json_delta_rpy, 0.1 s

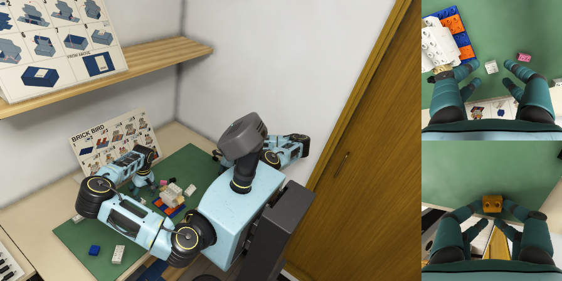R 308 -386 30, 0 0 -100, 27 -96 0, 31, tips 18 -22 131, 19 25 131, -19 11 131, -19 -14 131. L 446 46 105, 0 -1 -100, 26 97 -1, 38, tips 19 27 131, 19 -27 131, -19 -27 131, -19 28 131. Base. Camera -180 582 1027, 43 -68 -59, -78 -61 14

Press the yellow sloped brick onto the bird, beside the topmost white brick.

{"right": {"position": {"x": -0.3, "y": -0.1, "z": 4.2}, "ring": {"ring_x": 0.0, "ring_y": 1.1, "ring_z": 0.0}}, "left": {"position": {"x": 6.6, "y": 14.2, "z": -7.6}, "rotation": {"roll": 0.0, "pitch": 0.0, "yaw": -1.4}, "grip": 0.35}}
